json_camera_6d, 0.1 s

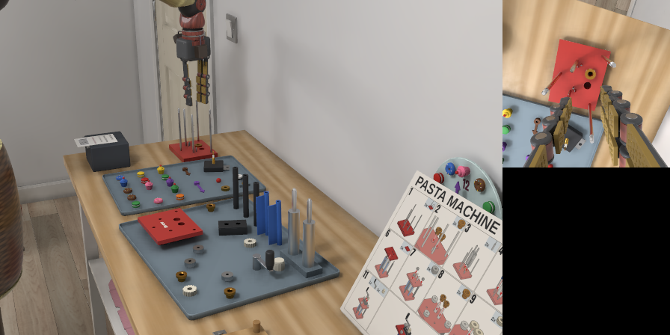R -166 -209 2067, 1 93 37, 76 -25 60, 35. Base. Camera 745, -1 -93 -37
{"arm": {"position": [-0.166, -0.209, 2.067], "rotation": [-0.651, -0.277, 0.707, 0.759, -0.251, 0.600], "gripper": 0.035}, "base": [0.000, 0.000, 0.000]}

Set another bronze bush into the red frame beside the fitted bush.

{"arm": {"position": [-0.164, -0.213, 2.023], "rotation": [-0.670, -0.269, 0.692, 0.742, -0.257, 0.619], "gripper": 0.035}, "base": [0.000, 0.000, 0.000]}
